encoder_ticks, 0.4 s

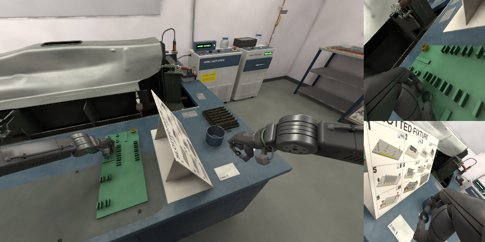R joints 116 71 -117 136 69 -53 43, 424 -189 937, 0 -1 -100, 87 50 -1, 9, tips 15 24 91, 15 53 91, 6 37 54, -8 36 48, -18 35 44. L joints 88 63 -118 94 52 -33 56, 557 352 766, -1 0 -100, -100 2 1, 15, tips 14 -20 90, 14 -59 91, 5 -36 62, -8 -33 55, -18 -32 50. Torso joints 648. Base. Head 0 40. Camera 138 0 1328, 76 0 -65, 0 -100 0
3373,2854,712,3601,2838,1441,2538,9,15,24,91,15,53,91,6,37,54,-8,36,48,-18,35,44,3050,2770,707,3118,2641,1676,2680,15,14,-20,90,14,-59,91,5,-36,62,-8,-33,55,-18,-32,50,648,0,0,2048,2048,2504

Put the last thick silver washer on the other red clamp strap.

3373,2854,712,3601,2838,1441,2538,0,15,28,89,15,48,90,6,37,55,-8,35,48,-18,35,43,3037,2765,711,3112,2621,1684,2697,15,14,-20,90,14,-59,91,5,-36,62,-8,-33,55,-18,-32,50,648,0,0,2048,2050,2504
